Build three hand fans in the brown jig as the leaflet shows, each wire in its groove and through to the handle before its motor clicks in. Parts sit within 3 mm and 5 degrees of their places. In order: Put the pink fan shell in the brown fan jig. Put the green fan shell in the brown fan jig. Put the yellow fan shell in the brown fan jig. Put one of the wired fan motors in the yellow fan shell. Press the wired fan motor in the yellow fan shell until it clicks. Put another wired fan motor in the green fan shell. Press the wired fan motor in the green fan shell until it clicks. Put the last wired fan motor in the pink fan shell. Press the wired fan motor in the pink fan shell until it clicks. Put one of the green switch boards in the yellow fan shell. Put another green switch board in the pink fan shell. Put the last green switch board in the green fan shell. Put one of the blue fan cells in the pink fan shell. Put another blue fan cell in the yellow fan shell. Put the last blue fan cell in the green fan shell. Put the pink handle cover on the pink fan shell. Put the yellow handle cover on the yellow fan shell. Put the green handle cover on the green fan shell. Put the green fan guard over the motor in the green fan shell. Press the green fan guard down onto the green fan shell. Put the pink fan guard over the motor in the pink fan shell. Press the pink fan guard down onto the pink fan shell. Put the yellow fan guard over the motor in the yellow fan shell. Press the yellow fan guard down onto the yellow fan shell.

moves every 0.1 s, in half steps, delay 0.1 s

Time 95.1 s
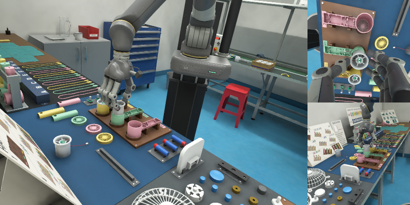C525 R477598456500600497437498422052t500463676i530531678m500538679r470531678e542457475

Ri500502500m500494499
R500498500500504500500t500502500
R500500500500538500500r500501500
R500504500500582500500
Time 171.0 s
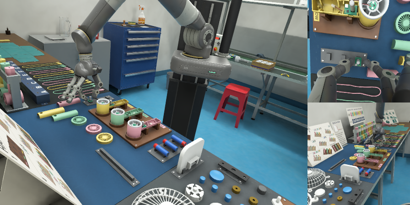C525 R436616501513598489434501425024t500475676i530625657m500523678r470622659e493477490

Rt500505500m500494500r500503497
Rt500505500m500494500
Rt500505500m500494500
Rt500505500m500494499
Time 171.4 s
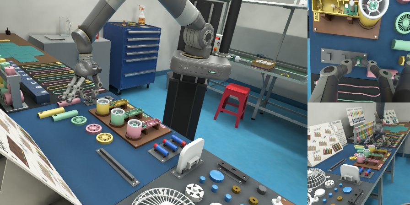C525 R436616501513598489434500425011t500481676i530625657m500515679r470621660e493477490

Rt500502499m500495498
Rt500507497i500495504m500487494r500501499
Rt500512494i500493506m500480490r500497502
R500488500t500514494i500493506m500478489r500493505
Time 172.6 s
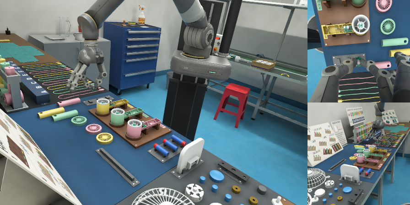C525 R441599497508599490418500442004t500485675i530605671m500512678r470604672e508465487

R530492479503534503500i500495502r500496502
R530496479503534503500
R529498478502534504500i500496501r500496502
R529498478502534504500e543496474
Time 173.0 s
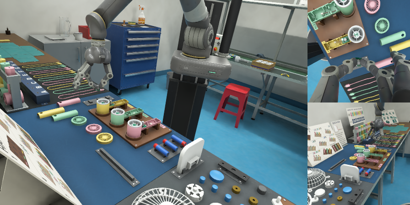C525 R448597493502600491406499466004t500485675i530598675m500512678r470600674e518462482

R530500479503534505500e544498471
R530502479503534505500e544498475
R530500479500534504500e545498477
R530500479500534504500e545500479
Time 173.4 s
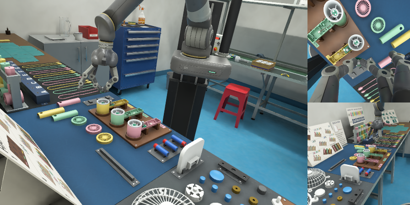C525 R454597488496600493400496493004t500485675i530594676m500512678r470598675e527461476

R529500478500534504500e545500479
R529500478500534504500
R530500479498534505500
R529500478498534505500
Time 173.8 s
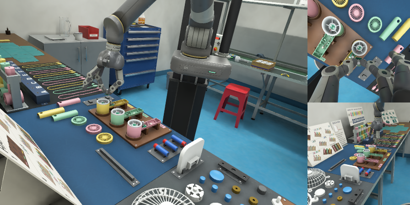C525 R461597483491599494402492520004t500485675i530594676m500512678r470597675e538461471

R528500480498534505500
R530502479496534506500
R530502479496532506500
R532506479496532506500
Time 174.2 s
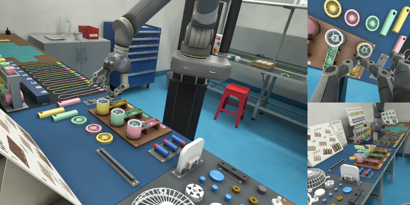C525 R467597478485599495412489546004t500485675i530594676m500512678r470597675e549462467

R532514474496534506500
R531522477496530506500
R525526482497520503500e535528475
R517522490498510501500e518520483
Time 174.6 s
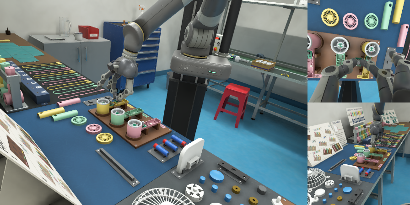C525 R474600473479598497427486566004t500485675i530594676m500512678r470597675e560466462

hold
hold
hold
R500500500500500500500
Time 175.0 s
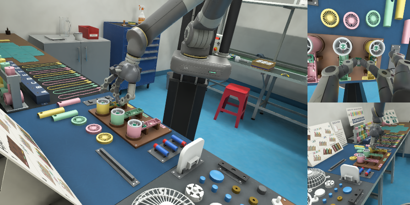C525 R476603472479598497430486570004t500485675i530594676m500512678r470597675e563469460

hold
hold
R514500487497500508500
R529502471492498517500
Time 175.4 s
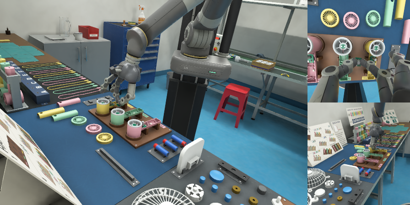C525 R476603471478597497430486570004t500485675i530594676m500512678r470597675e563469460

R541504465492496521500
R542506467493498523500
R528516476495498518500
R515524489497498508500
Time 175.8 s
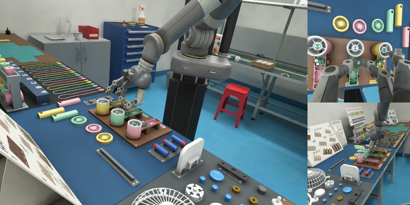C525 R484604464463593491431479570004t500485675i530594676m500512678r470597676e576468463

R503522497497500503500
R500514500498500501500
R504508500
R506504499501500497500
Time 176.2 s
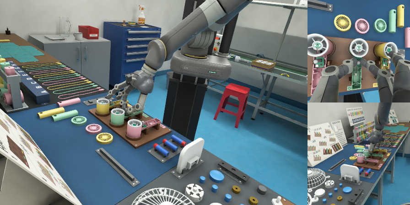C525 R485608463461591490432478570004t500485675i530594676m500512678r470597676e581475458

R504504500505500491500
R498502496508502488500
R491500495510502484500e458482504
R491502495511500482500e468500493
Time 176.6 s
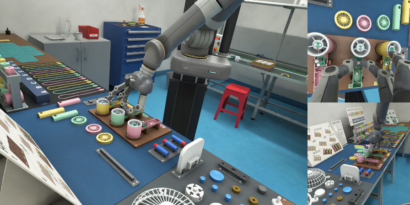C525 R486609462467594494431480569004t500485675i530594676m500512678r470597676e576471460

R493504499509500487500e475508489
R493504503
R495504503501500497500
hold
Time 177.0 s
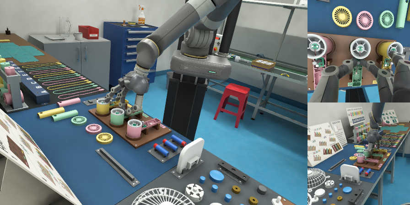C525 R484610463475597499429482568004t500485675i530594676m500512678r470597676e571472458

R498502501
hold
Rt500512495m500481491r500499500
Rt500505498m500491497
Rt500499500m500501500r500501500
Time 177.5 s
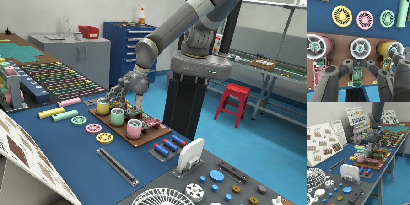C525 R484610463475597499429482568004t500485675i530594676m500512678r470597676e570472458

Rt500498500m500502500r500501500
Rt500497500m500503500
Rt500496500m500503499
Rt500489500i500511495m500510499r500510494
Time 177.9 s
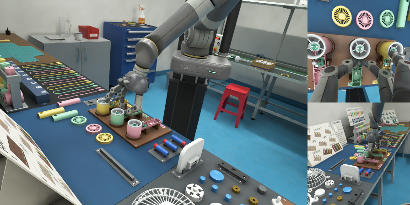C525 R484610463475597499429482568008t500483675i530594676m500515678r470598676e570472458

Rt500487501i500520489m500509500r500515491
Rt500487501i500518490m500507500r500516490
Rt500488502i500516489r500516489
Rt500488502i500512491r500513490
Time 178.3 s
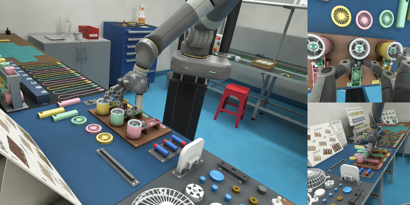C525 R484610463475597500429482568022t500478674i530607670m500523678r470608670e570472458

Rt500489502i500510493r500510492
Rt500490502i500506495
R504486500t500502501i500504497r500503497
R511464499t500506500
